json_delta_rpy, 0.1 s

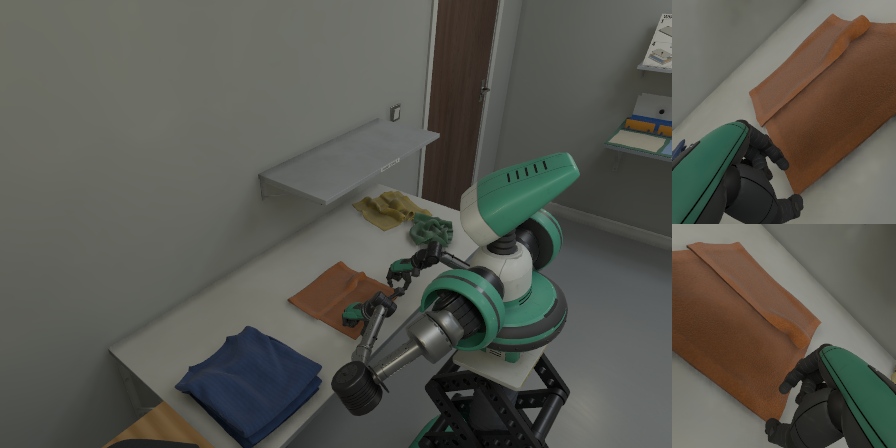R 426 -127 44, 8 0 -100, 99 15 8, 18, tips 15 24 124, 15 70 126, 6 43 74, -10 40 66, -21 39 60. L 408 133 44, 7 -1 -100, -99 10 -7, 18, tips 15 -24 124, 15 -69 125, 6 -44 74, -10 -40 66, -21 -39 59. Base. Camera -296 1049 1170, 55 -64 -53, -77 -64 -2

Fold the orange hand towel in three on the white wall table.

{"right": {"grip": 0.19}, "left": {"position": {"x": -0.2, "y": -0.1, "z": -0.5}}}
